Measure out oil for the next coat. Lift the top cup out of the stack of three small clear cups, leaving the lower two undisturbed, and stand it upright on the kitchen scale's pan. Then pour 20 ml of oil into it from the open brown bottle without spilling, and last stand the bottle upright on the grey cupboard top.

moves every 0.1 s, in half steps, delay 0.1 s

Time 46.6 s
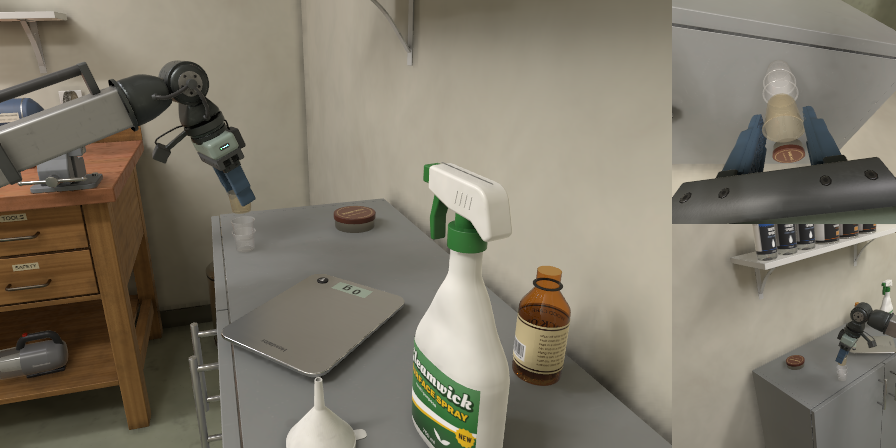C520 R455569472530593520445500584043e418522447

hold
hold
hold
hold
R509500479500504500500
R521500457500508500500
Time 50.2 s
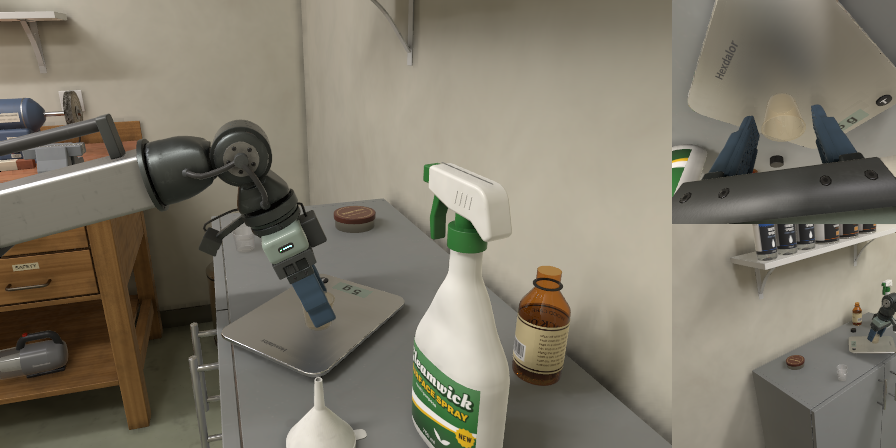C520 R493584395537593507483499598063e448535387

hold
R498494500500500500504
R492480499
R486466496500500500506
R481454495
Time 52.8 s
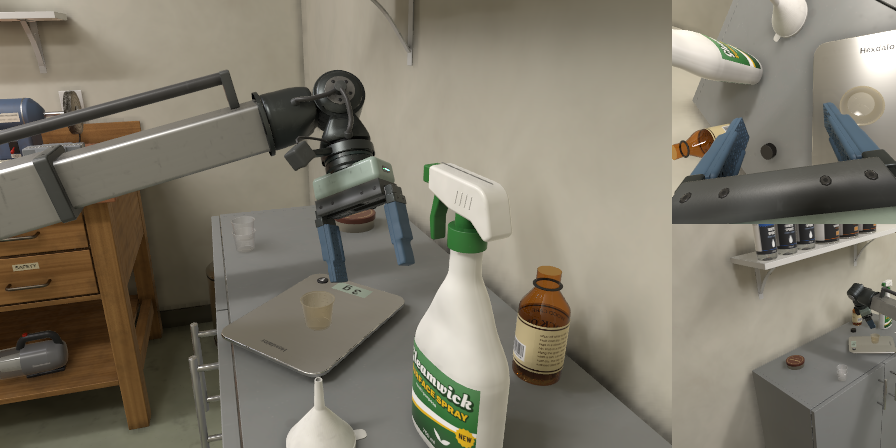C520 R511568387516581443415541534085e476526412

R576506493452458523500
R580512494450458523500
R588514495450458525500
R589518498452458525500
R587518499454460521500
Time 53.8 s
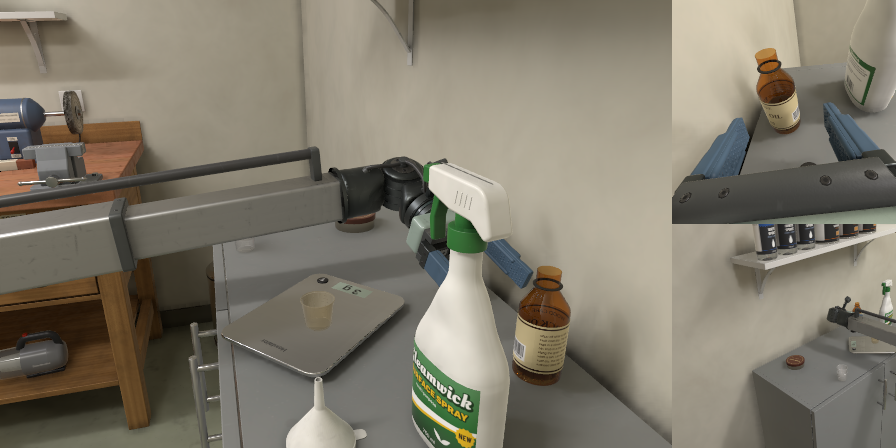C520 R548574386543535417411501454085e499554426

hold
hold
hold
R508506487
R517512470500500500497
R523518453
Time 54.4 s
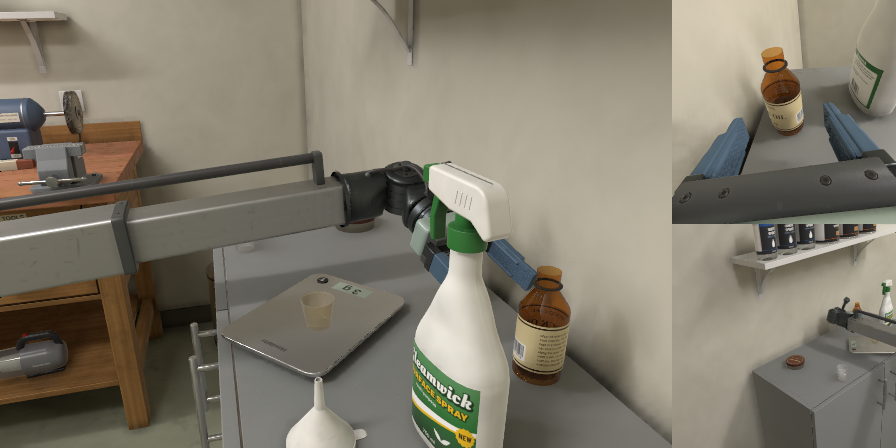C520 R550574385544534417411500454085e501556425

R527520443
R529522442
R528520448
R523518455500500500497
R517514466
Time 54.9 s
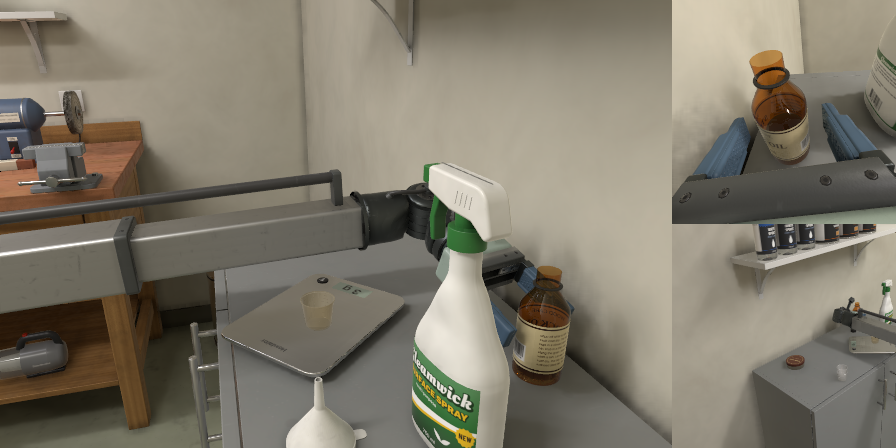C520 R557579372543534417411500454082e507561413

R514512474500500500497
R512510477
R506506487500500500497
hold
hold
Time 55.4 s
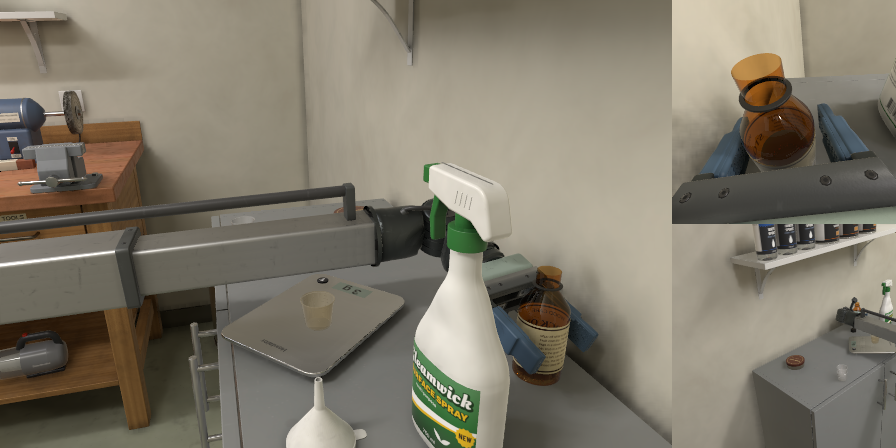C520 R560582365543534417411500454073e511563407

hold
R500500500500500500495
hold
R500500500500500500495
hold
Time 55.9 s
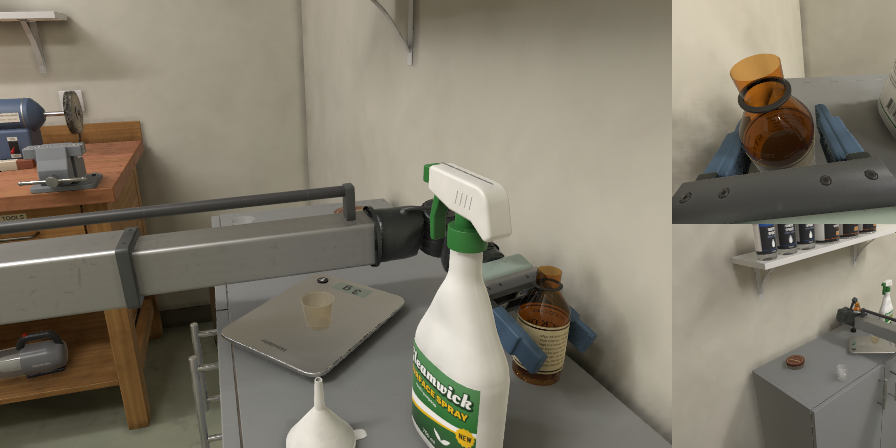C520 R560582365543534417411500454064e511563407

R500500500500500500495
hold
R500500500500500500495
hold
hold
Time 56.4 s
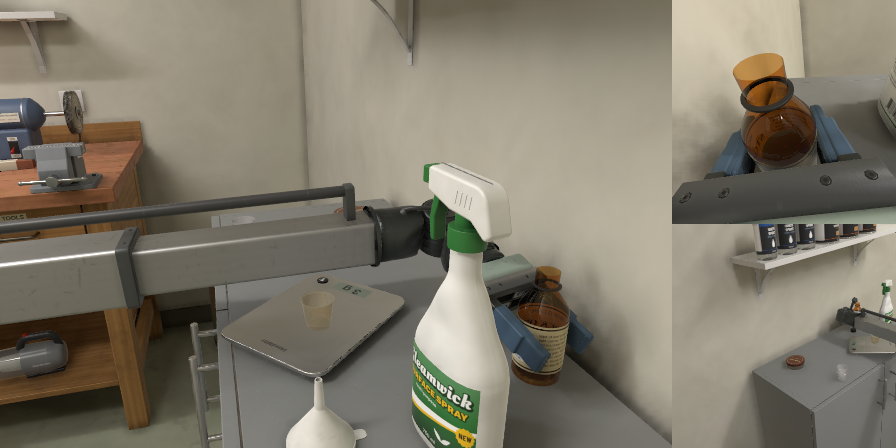C520 R560582365544534417411500454058e511563407

hold
R500488500
R500468500
R500454500
R500452500
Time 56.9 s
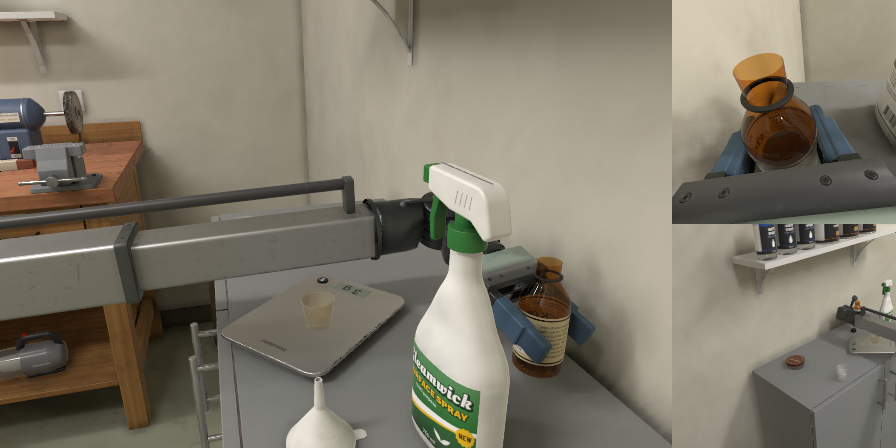C520 R560578365544534417411500454058e511561407

R500462500
hold
hold
hold
R480494509506498503500
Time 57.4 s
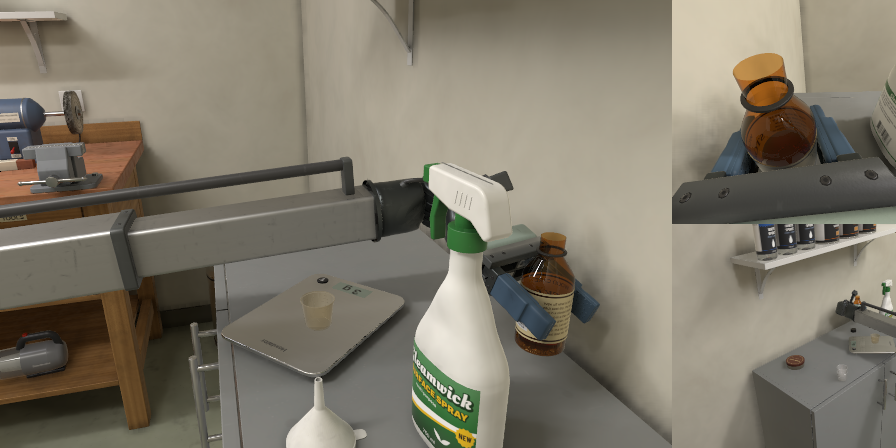C520 R560572365544534417411500454058e511554407

R458488522513496508500
R432480534520494513500
R417478540524494518500
R404474544525494520500
R402474548527494520500
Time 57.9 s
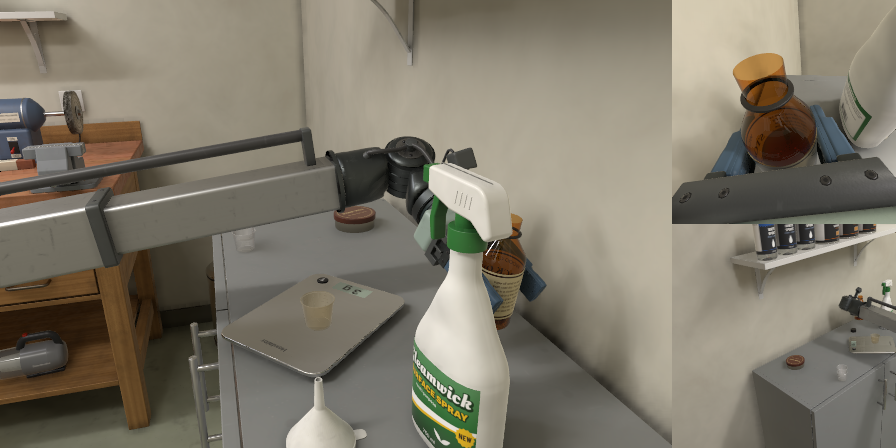C520 R545568372542550425414498450058e499544409

R404476548527494520500
R404476548527494520500
R406480548527494520500
R406486548529494521500
R412500547529492521500
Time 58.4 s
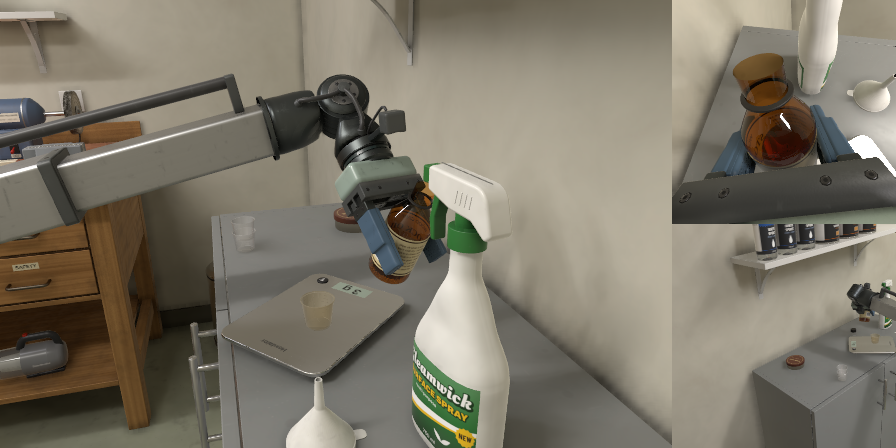C520 R520563385535574442417495444058e478527411

R416512546531492523500
R423524543531494523500
R427532543531494523500
R435542541529492521500
R440546537529492521500
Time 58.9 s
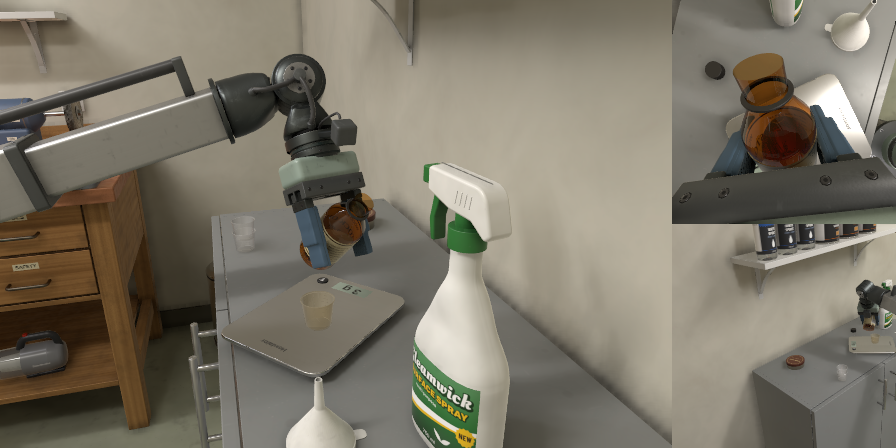C520 R499568396522592467422496437058e464521409

R444548534527494520500
R446550534527494520500
R446550534527494520500
R449546531527494520500
R455540528524494518500
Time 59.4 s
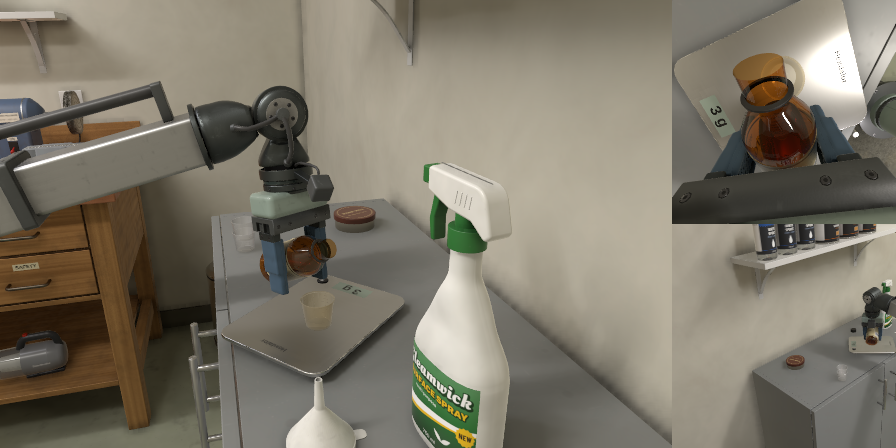C520 R484581405506599491427498432058e458528405

R466530521518496513500
R480516513
R493504505504498503500
hold
hold
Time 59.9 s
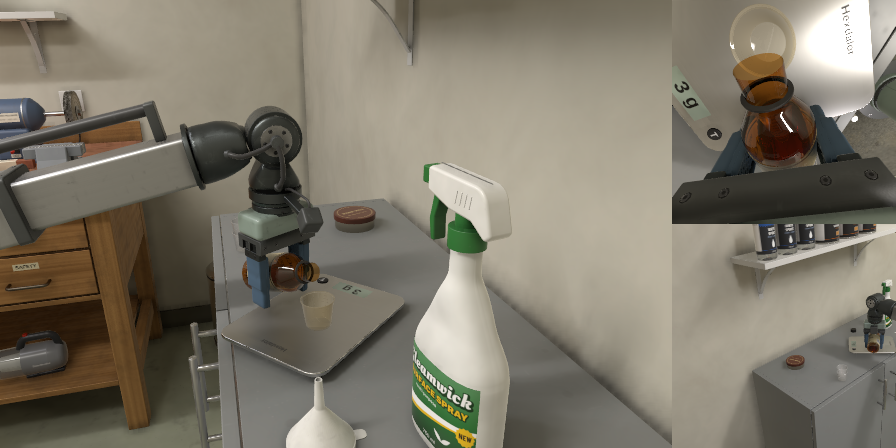C520 R478586409498600502429500429058e455533402

hold
hold
hold
hold
hold
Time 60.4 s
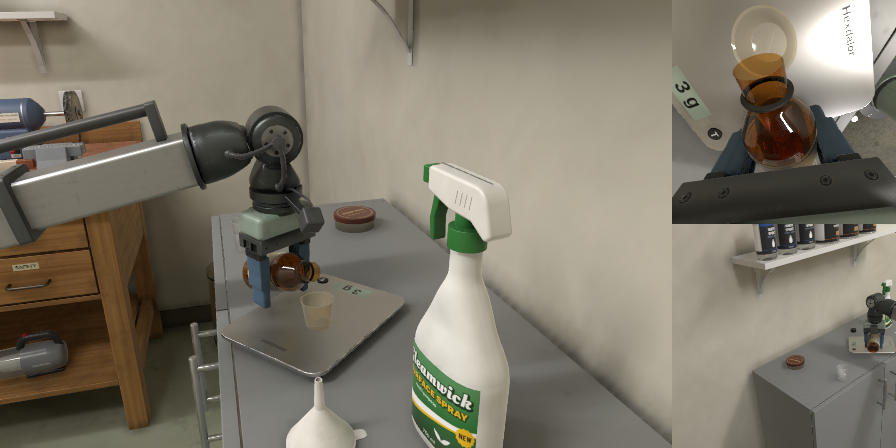C520 R478586409498600502429500429058e456533402

hold
hold
hold
R496498501507500507500
R493498505514500514500
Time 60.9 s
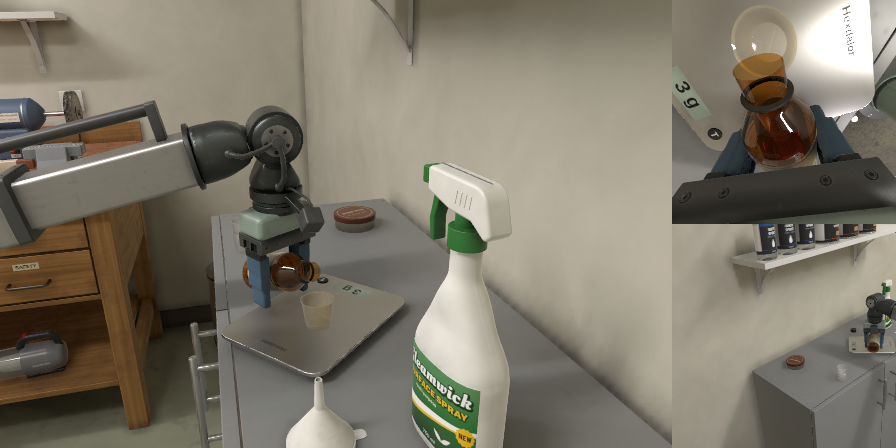C520 R478586409497600503429500429058e456533402

R495498505518500517500
R495496505516500517500
R495494503514500514500
R497494504510500512500
R497494504509500509500
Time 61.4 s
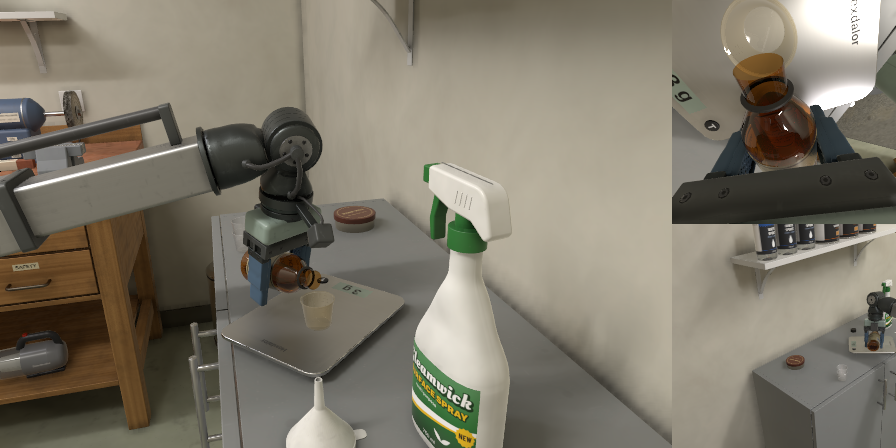C520 R477585410484597516429500429058e461534396

R498494502507500507500
R498494502505500505500
R500496500505500505500
R500496500
R500496500504500503500
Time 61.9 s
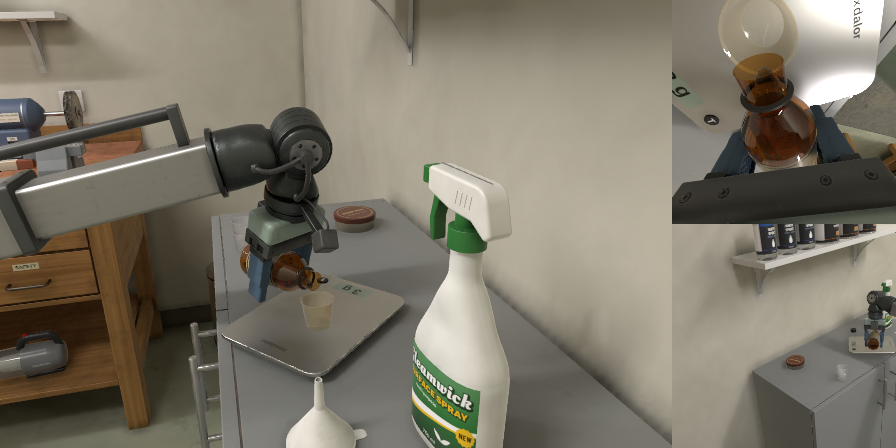C520 R476584411478595522429500429058e464534394

hold
hold
hold
hold
hold
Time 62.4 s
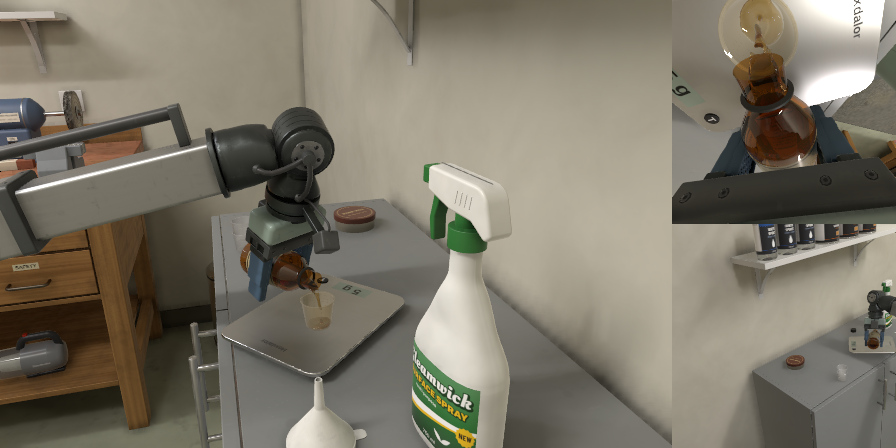C520 R476583411478595523429500429058e465534393

hold
hold
hold
R500498500502500502500
hold
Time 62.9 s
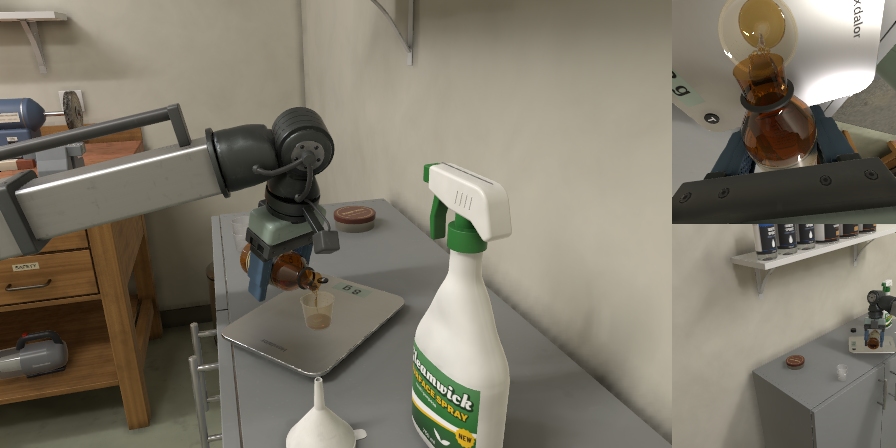C520 R476583411477595523429500429058e465534393

R500498500
hold
hold
hold
hold
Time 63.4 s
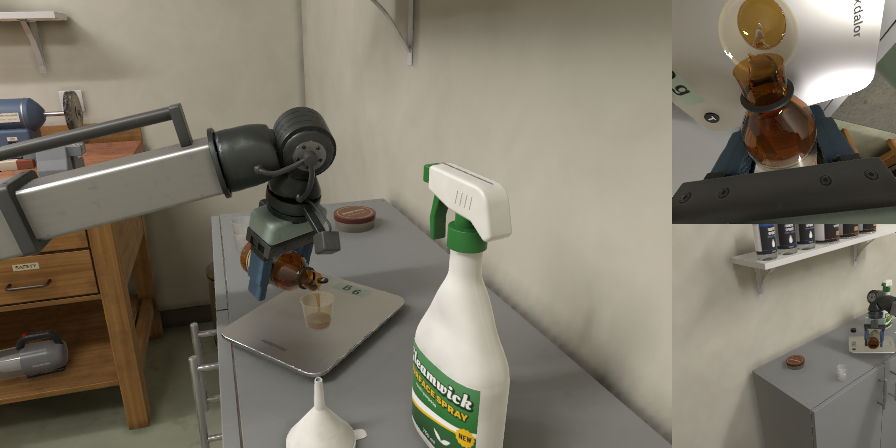C520 R476583411477594523429500429058e465534393

hold
hold
hold
hold
hold
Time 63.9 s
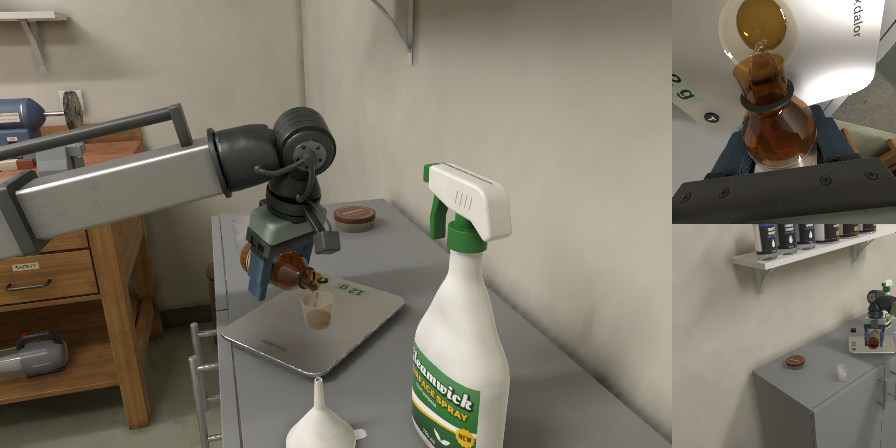C520 R476583411477594523429500429058e465534393

hold
hold
hold
hold
hold
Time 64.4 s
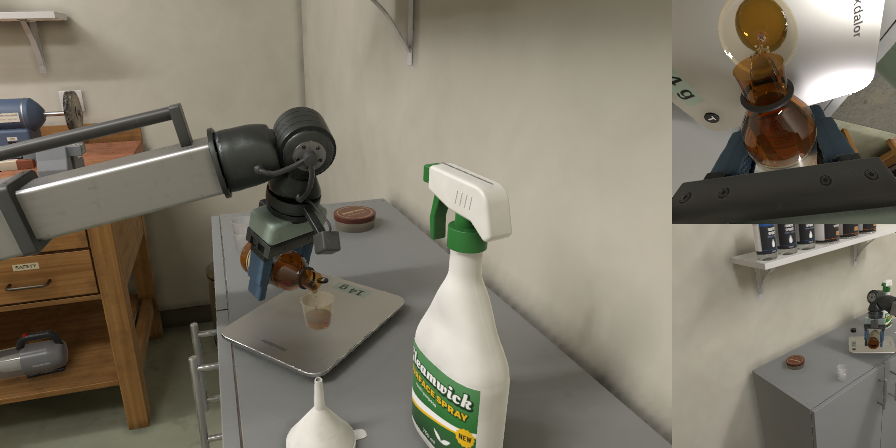C520 R476583411477594523429500429058e465534393

hold
hold
hold
hold
hold
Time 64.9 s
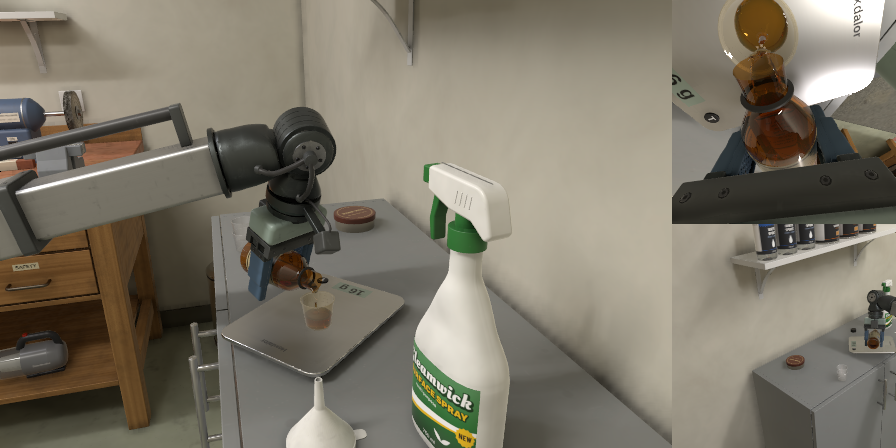C520 R476583411477594523429500429058e465534393

hold
hold
hold
hold
hold
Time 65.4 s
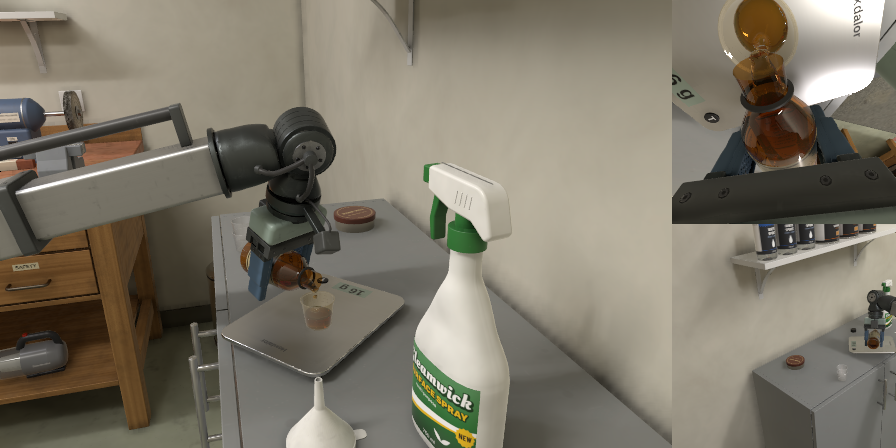C520 R476583411477594523429500429058e465534393

hold
hold
hold
hold
hold
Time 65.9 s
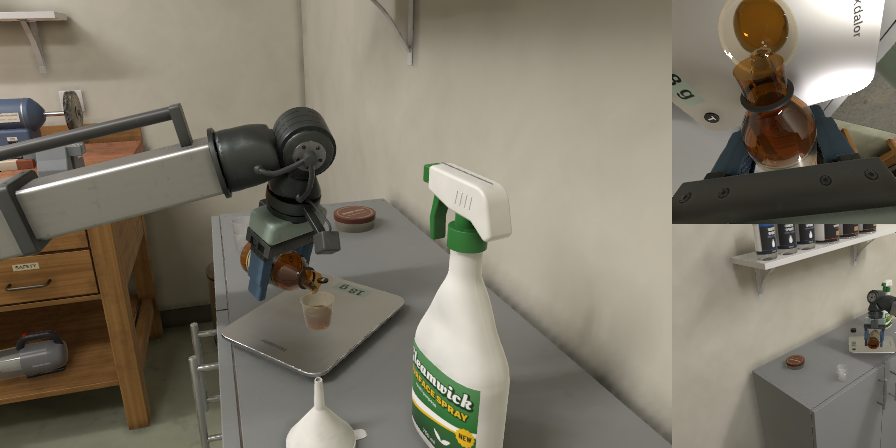C520 R476583411477594523429500429058e465534393

hold
hold
hold
hold
hold
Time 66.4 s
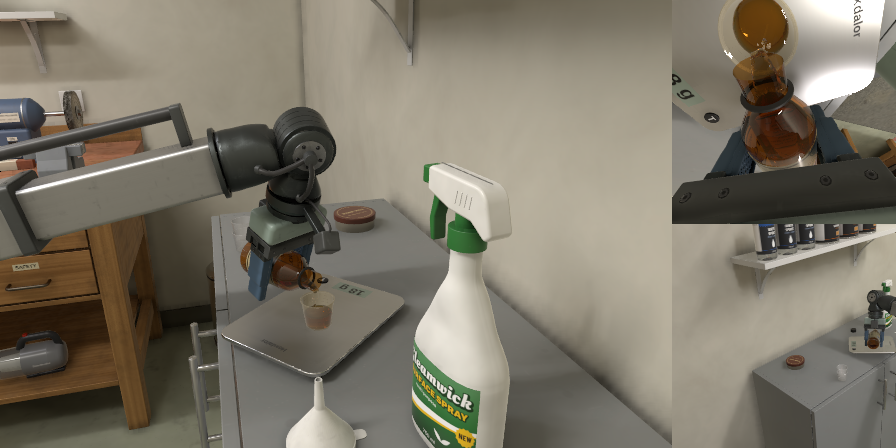C520 R476583411477594523429500429058e465534393

hold
hold
hold
hold
hold
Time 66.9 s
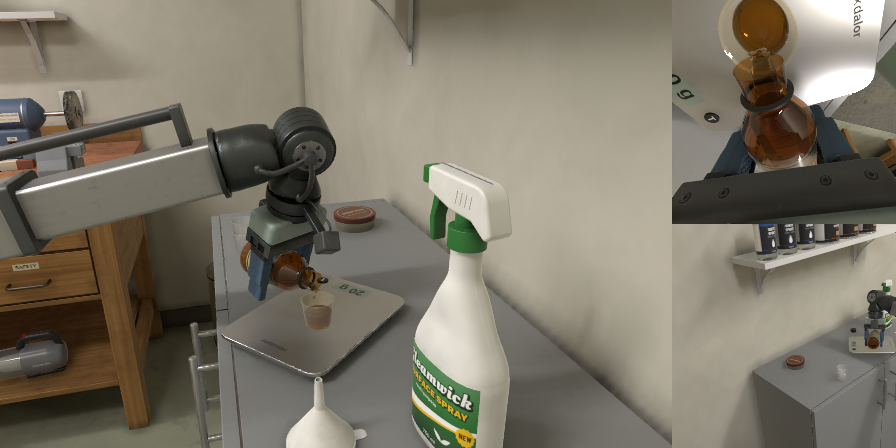C520 R476583411477594523429500429058e465534393

hold
hold
hold
hold
R500500500
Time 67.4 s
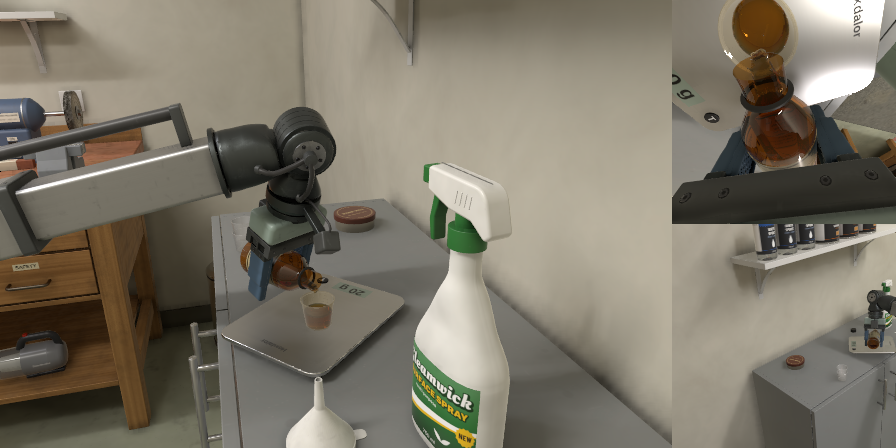C520 R476583411477594523429500429058e465534393

R500506498493500493500
R503512496486500486500
R505512495481500481500
R507508493481500481500
R507504493481500481500
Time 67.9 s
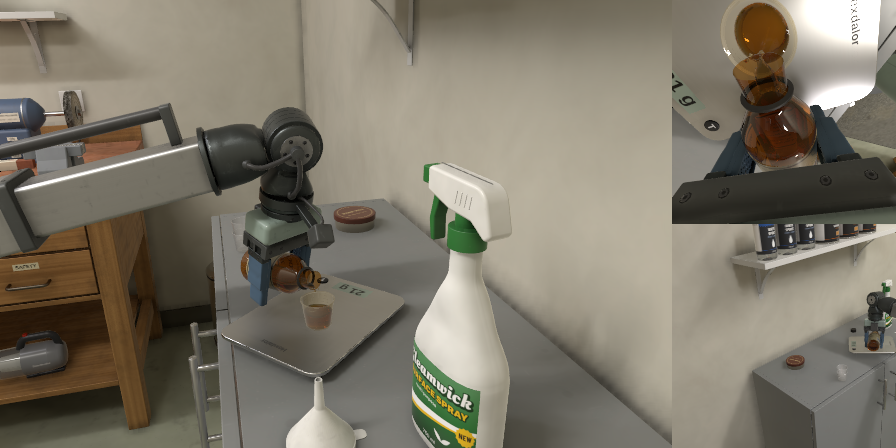C520 R477585410486598513429500429058e462534396

R507502495482500483500
hold
R500500498497500495500
hold
hold
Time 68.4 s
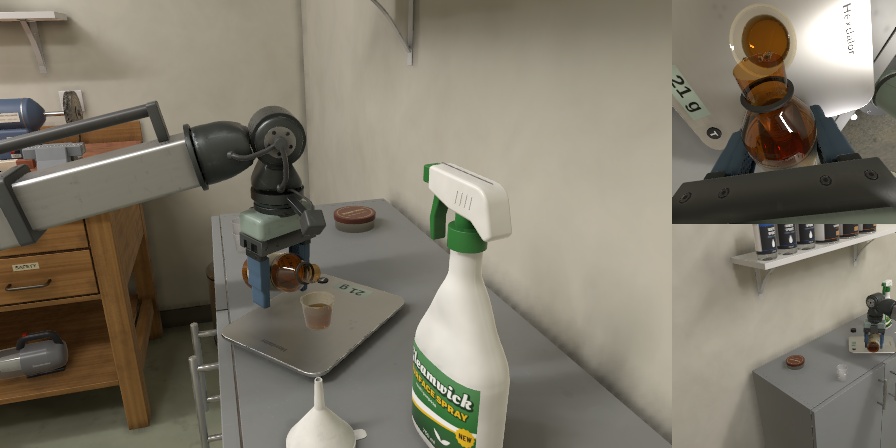C520 R478586409496600504429500429058e456533401

hold
hold
hold
hold
hold
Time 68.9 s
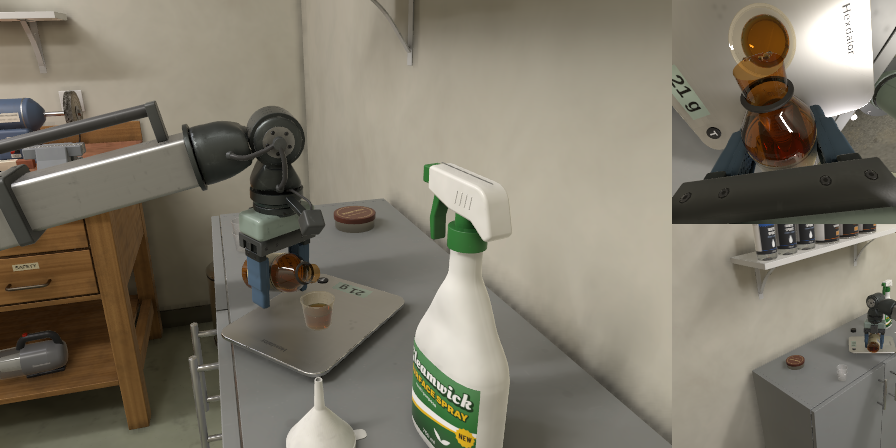C520 R478586409496600504429500429058e456533401

hold
hold
hold
hold
hold
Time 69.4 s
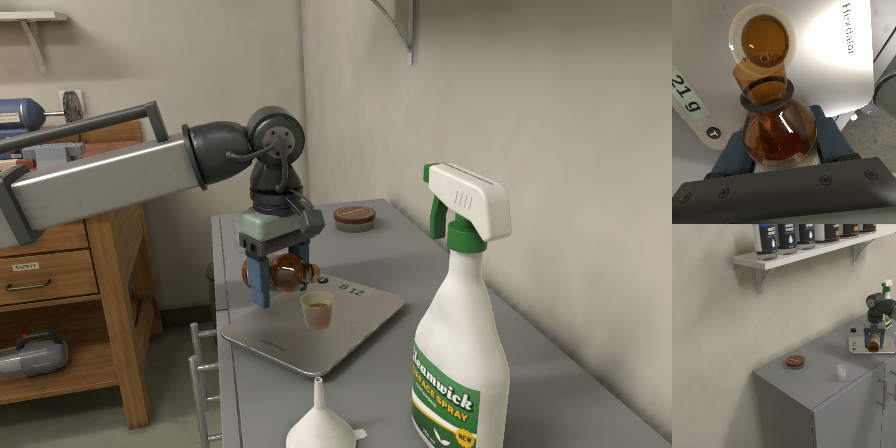C520 R478586409496600504429500429058e456533401

hold
hold
R505494497493500493500
R509488491484500483500
R512484488477500478500
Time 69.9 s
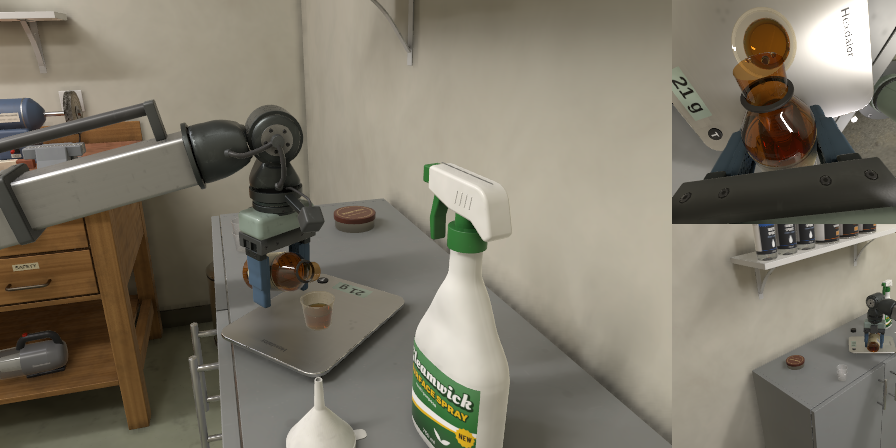C520 R479585409500600501429500429058e456533402

R515480484472502473500
R519476483470502473500
R525472482472504473500
R547462473473512478500
R568452466474520482500
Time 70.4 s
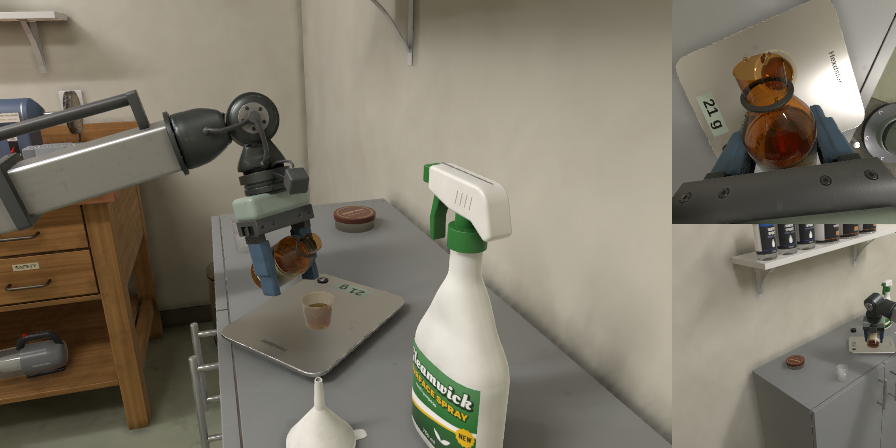C520 R484579404521595476427499431058e448531410

R583444460476526486500
R588442457476528486500
R590444455474524486500
R592450451472520484500
R597458448472516484500
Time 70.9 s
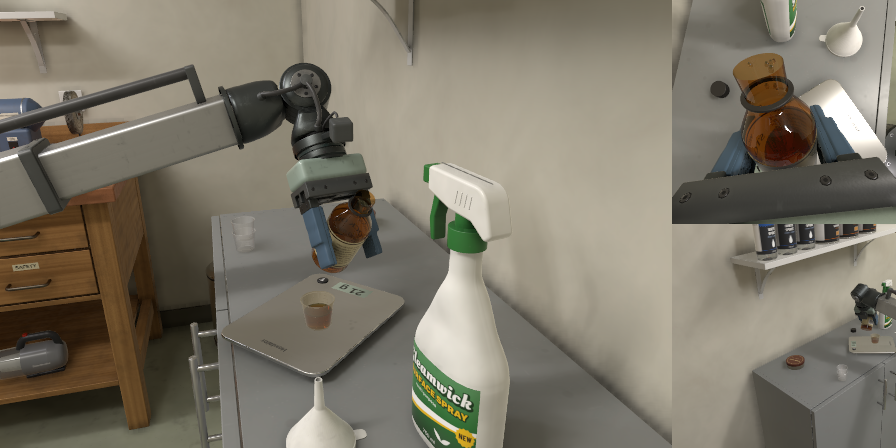C520 R506565393526583451414496449058e466524414

R602466445470512481500
R604474445470506481500
R604482445469500481500
R605486445468496483500
R603488447470496483500
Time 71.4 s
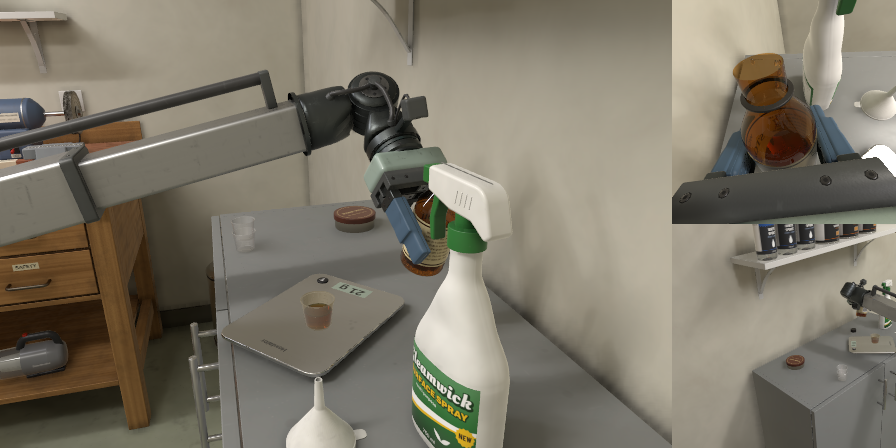C520 R533558379534562429410499456058e488526414

R604490445470496483500
R601494447470496483500
R586514456474496486500
R561540469481498489500
R531556484489498492500
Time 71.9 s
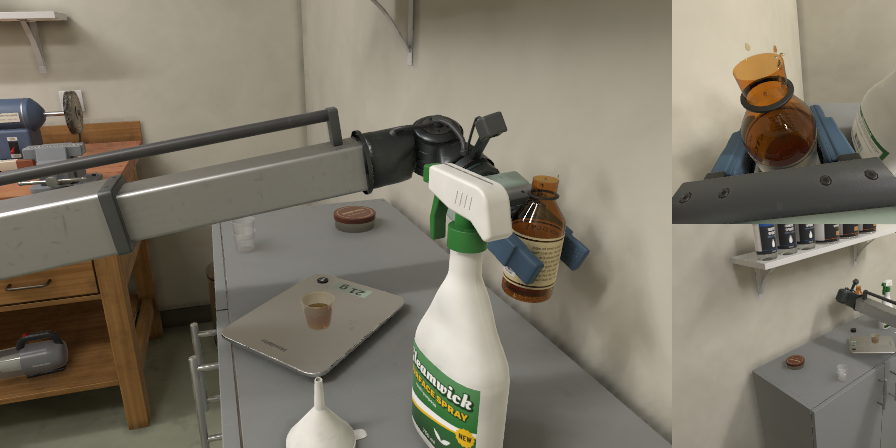C520 R558558366543538418411499454058e508538409

R511564494
R500564500
R500566500
R500558502
R500552502
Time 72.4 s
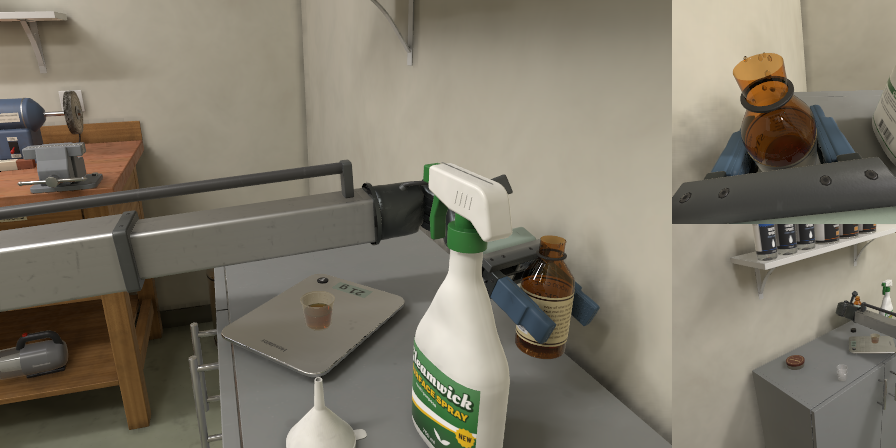C520 R560576365544534417412500453058e510558407

R500536500
R500524500
R498512500
hold
R500500500
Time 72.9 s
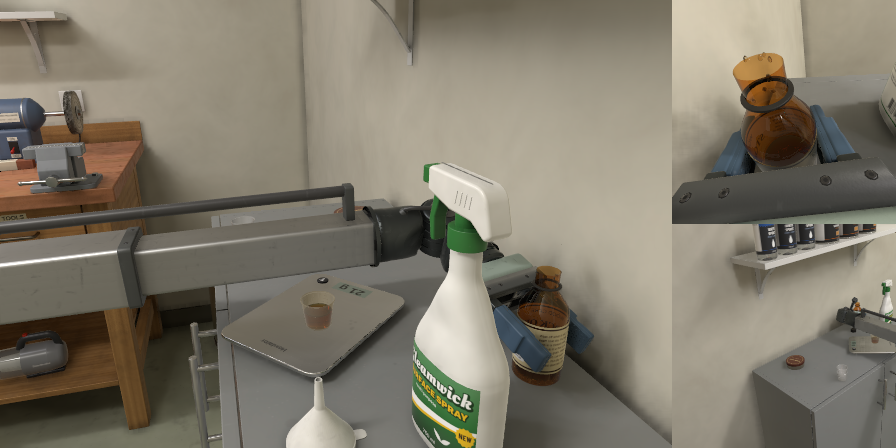C520 R560582365544534417412500453058e510563407

hold
R500500500500500500518
hold
hold
hold
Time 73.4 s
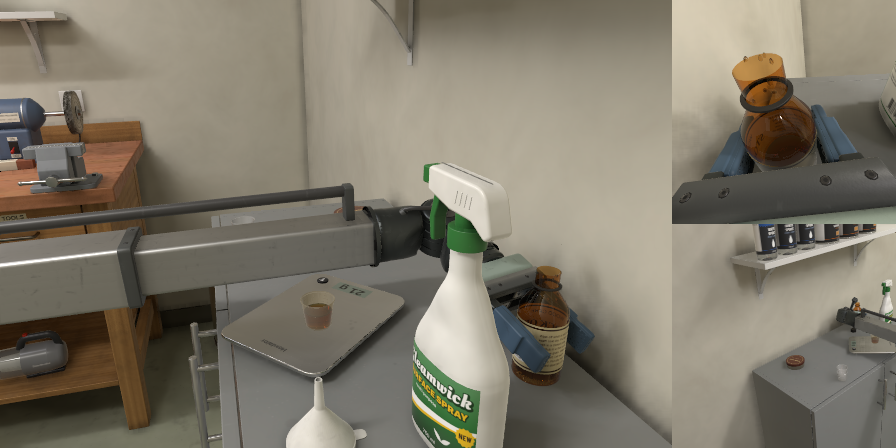C520 R560582365544534417412500453065e510563407

hold
hold
R500498502500500500503
R492494515
R483488532500500500504
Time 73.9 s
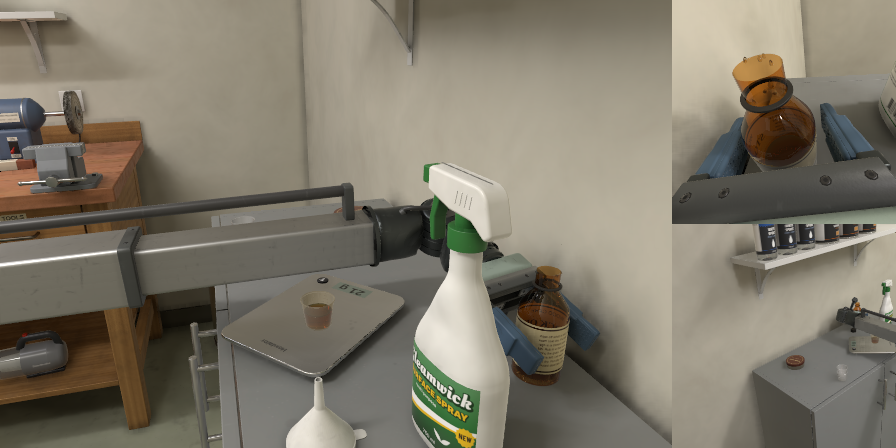C520 R560582365544534417412500453079e510563407

R474478553
R466468566500500500504
R461460571
R462452573
R465450568
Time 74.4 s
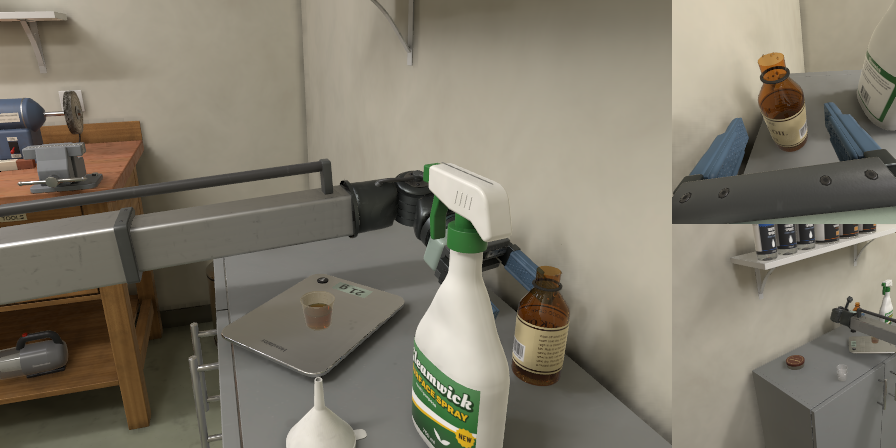C520 R552575380544534417412500453087e503558419

R468452562500500500503
R475462545
R483474530
R492488515
hold
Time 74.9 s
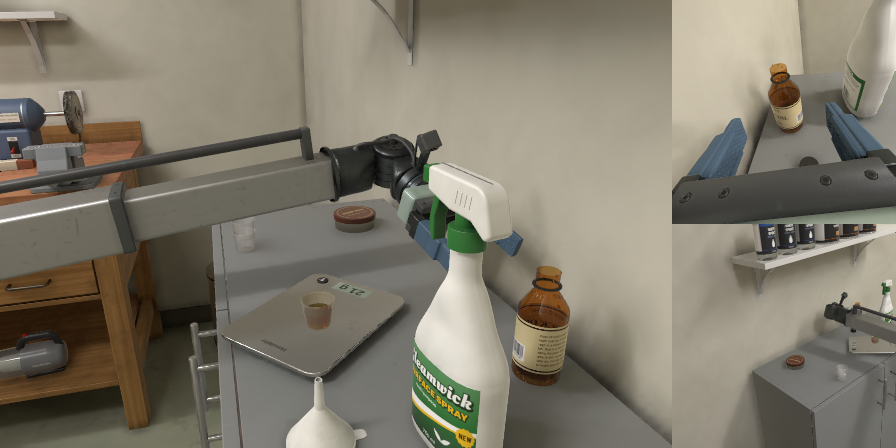C520 R545565393544534417412500453090e497548432

hold
R500500500
hold
hold
hold
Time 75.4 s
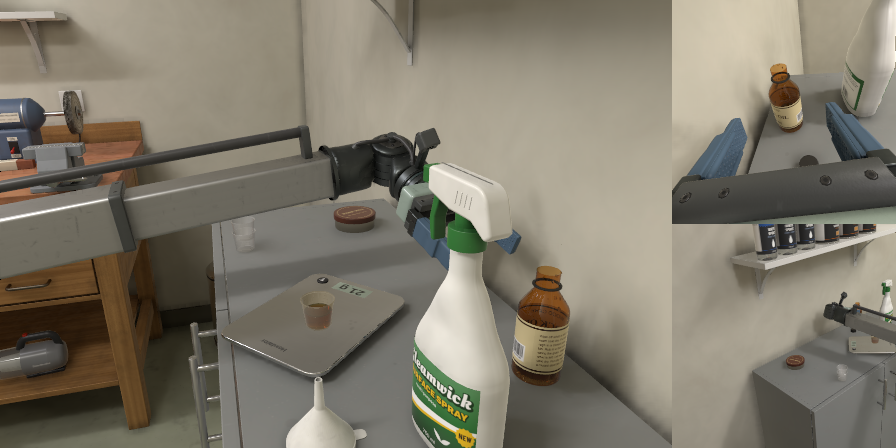C520 R545564393544534417412500453090e496547432

hold
hold
hold
hold
hold
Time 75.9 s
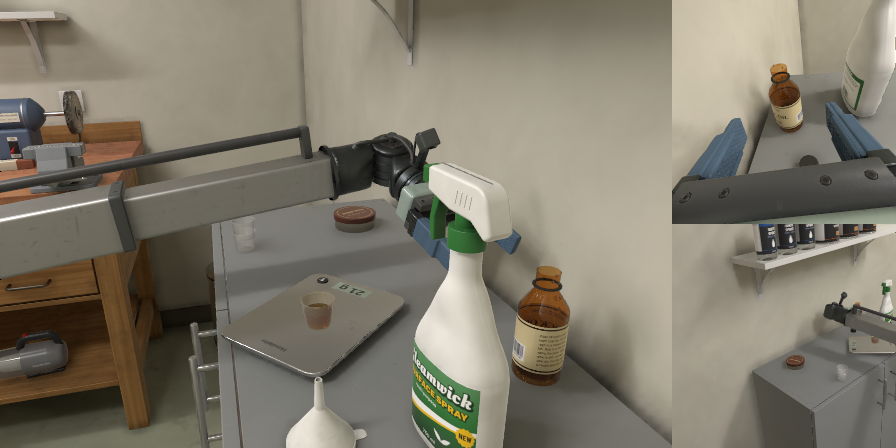C520 R545565393544534417412500453090e496547432

hold
hold
hold
hold
hold
